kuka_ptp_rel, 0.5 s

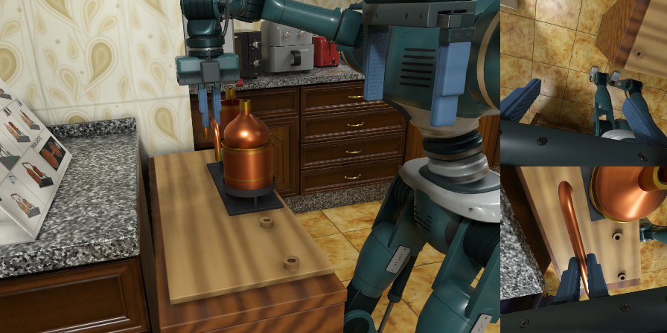R joints 108 23 -99 90 -73 88 -25, 476 -71 232, 0 0 -100, -100 0 0, 11. L joints -3 123 23 116 128 -91 34, 334 329 338, 0 0 -100, 0 -100 0, 110. Torso joints 440. Base. Camera 589 699 435, -22 -91 -36, -97 25 -4

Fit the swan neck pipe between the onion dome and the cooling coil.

R: PTP_REL {A1 7.06, A2 15.37, A3 3.79, A4 10.61, A5 4.73, A6 8.61, A7 -3.28}
R: GRIP(0.1)
